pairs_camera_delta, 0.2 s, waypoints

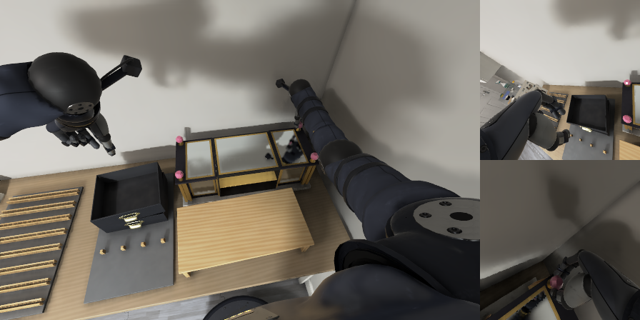R 253 -152 911, -8 66 74, 77 -44 47, 21, tips 14 28 124, 23 64 126, 6 63 125, -10 42 56, -22 42 51. L -297 -32 472, 0 62 78, 82 45 -35, 29, tips 15 -25 124, 24 -68 125, 7 -69 125, -10 -40 66, -21 -39 60. Base. Head -25 52. Camera 827, 0 -62 -79

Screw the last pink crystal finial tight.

R: position x=-1 y=-1 z=+1 rotation rx=+0.0 ry=-1.7 rz=-2.2 grip=+2 thumb thumb_x=+0 thumb_y=-2 thumb_z=+0 index index_x=+0 index_y=+1 index_z=+0 middle middle_x=+0 middle_y=+2 middle_z=+0 ring ring_x=+0 ring_y=-1 ring_z=+1 little little_x=+0 little_y=+0 little_z=+0 | L: position x=+0 y=+0 z=+1 grip=+1 thumb thumb_x=+0 thumb_y=+0 thumb_z=+0 index index_x=+0 index_y=+0 index_z=+0 middle middle_x=+0 middle_y=+0 middle_z=+0 ring ring_x=+0 ring_y=+0 ring_z=+0 little little_x=+0 little_y=+0 little_z=+0 | base forward=+0 left=+0 turn_left=+0.0
